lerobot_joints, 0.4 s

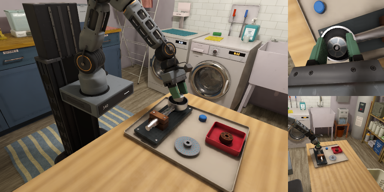R joints -18 14 123 -51 22 -103, 507 84 107, 53 -14 -84, -26 -97 0, 42. Torso joints 427. Base. Camera 709 -529 468, -46 73 -52, 84 54 2
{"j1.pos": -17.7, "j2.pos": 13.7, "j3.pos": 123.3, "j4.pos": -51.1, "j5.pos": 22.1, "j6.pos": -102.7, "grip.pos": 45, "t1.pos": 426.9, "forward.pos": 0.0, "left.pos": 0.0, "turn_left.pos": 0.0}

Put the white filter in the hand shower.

{"j1.pos": -17.8, "j2.pos": 17.1, "j3.pos": 124.4, "j4.pos": -60.3, "j5.pos": 19.7, "j6.pos": -92.7, "grip.pos": 34, "t1.pos": 426.7, "forward.pos": 0.0, "left.pos": 0.0, "turn_left.pos": 0.0}
